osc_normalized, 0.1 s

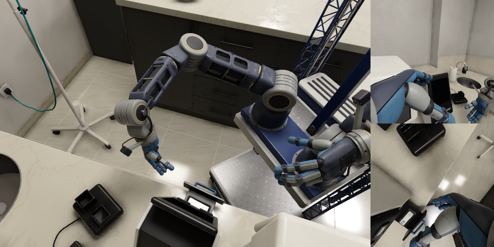R 704 -57 1031, -37 82 -43, 18 -39 -90, 81, tips 12 -10 103, 18 88 105, 3 89 105, -10 90 103. L 509 136 1293, 51 -66 -54, -84 -50 -19, 81, tips 13 10 103, 18 -89 104, 3 -89 105, -11 -90 102. Camera 802 239 1722, -27 -51 -82, -89 45 2

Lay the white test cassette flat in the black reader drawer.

[0.006, -0.015, 0.010, 0.000, 0.002, -0.016, -1.00, 0.000, 0.000, 0.000, 0.000, 0.000, 0.000, 0.000, 0.000, 0.000, 0.000, 0.000, 0.000, 0.000, 0.000, 0.000, 0.000, 0.000, 0.000, -1.00, 0.000, 0.000, 0.000, 0.000, 0.000, 0.000, 0.000, 0.000, 0.000, 0.000, 0.000, 0.000]
